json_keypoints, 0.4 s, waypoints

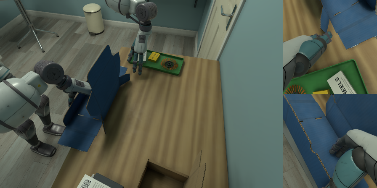R 593 -47 834, -14 -13 -98, 86 48 -18, 107, tips 21 -7 153, 30 120 155, 6 122 154. L 784 335 870, -4 40 -92, -6 91 40, 32, tips 72 -128 92, 37 -177 119, 6 -183 134. Base. Camera 972 -471 1529, -14 61 -78, 97 23 0
{"right": {"points": [609.6, -31.3, 951.9, 538.4, -77.5, 845.8, 648.0, -16.9, 822.4], "thumb": [20.6, -6.5, 153.3], "index": [30.0, 120.4, 154.8], "middle": [5.8, 122.1, 154.5]}, "left": {"points": [789.6, 287.5, 980.1, 783.0, 359.1, 880.6, 786.0, 311.5, 859.8], "thumb": [72.4, -127.8, 91.5], "index": [37.4, -177.3, 119.3], "middle": [6.4, -183.2, 133.6]}, "base": [0.0, 0.0, 0.000]}

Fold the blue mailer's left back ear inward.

{"right": {"points": [611.8, -31.7, 940.4, 537.9, -79.5, 838.2, 642.7, -21.6, 809.5], "thumb": [21.2, -4.7, 153.2], "index": [29.7, 113.5, 156.3], "middle": [5.7, 124.6, 155.2]}, "left": {"points": [756.2, 251.5, 976.2, 750.6, 323.9, 877.2, 753.9, 276.6, 856.0], "index": [38.1, -177.7, 119.0], "middle": [6.4, -184.9, 130.7]}, "base": [0.1, -0.1, 0.000]}
